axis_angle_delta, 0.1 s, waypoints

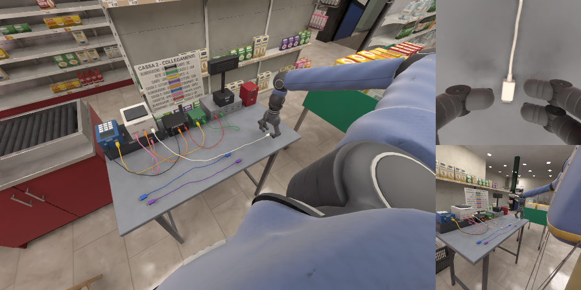R 517 -747 36, 0 -9 -100, 100 -6 1, 30, tips 0 -27 159, 15 25 160, -15 25 160. Base. Head -36 50. Camera 116 -56 784, 52 -38 -77, -59 -81 0

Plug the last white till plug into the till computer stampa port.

position: 0.0 0.0 -2.8; rotation: -0.08 -0.12 -0.99 3.0; gripper: 2.6; thumb: 0.0 0.0 0.0; index: 0.0 -0.2 0.0; middle: 0.0 -0.2 0.0
base: 0.0 0.1 0.0
head: 0.6 -0.1
